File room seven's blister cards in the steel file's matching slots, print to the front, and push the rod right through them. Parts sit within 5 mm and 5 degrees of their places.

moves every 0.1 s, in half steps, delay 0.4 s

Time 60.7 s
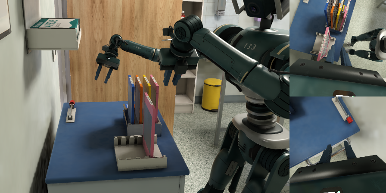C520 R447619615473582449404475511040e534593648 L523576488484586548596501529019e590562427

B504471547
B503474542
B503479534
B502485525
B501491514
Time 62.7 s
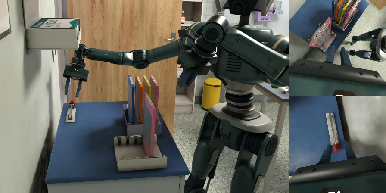C520 R420631591489581443405475483040e498594640 L533576486472586542584501554019e613562445

R500516500
hold
R500500500
R500500500500500500460
hold
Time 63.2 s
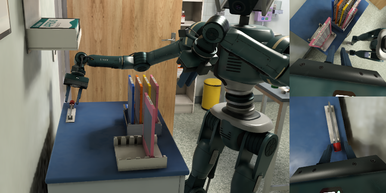C520 R420638591489581443405475483040e499597639 L533576486472586542584501554019e613562445

hold
hold
hold
hold
R500498500
R500486500
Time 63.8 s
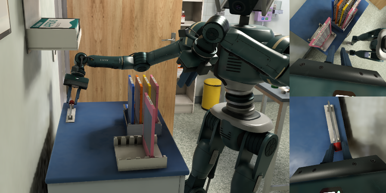C520 R420638591489581443405475483023e499597639 L533576486472586542584501554019e613562445

R503470500
R507454502
R514444502498502501500
R535446507499514498500
R560454513499524496500e541516572
R577458517498530494500
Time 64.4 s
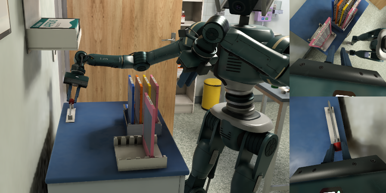C520 R421633591489581443405475483023e499595641 L533576486472586542584501554019e613562445

R587460517498532494500
R588462515498530494500
R578466512498528494500e546478565
R557476510498520494500
R538486507499514496500
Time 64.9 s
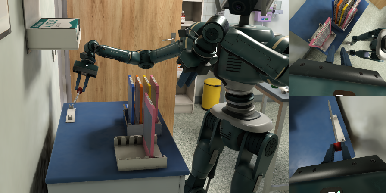C520 R435621594480582446403477502023e510596661 L533576486472586542584501554019e613562445

R518492504
hold
hold
hold
B499501499
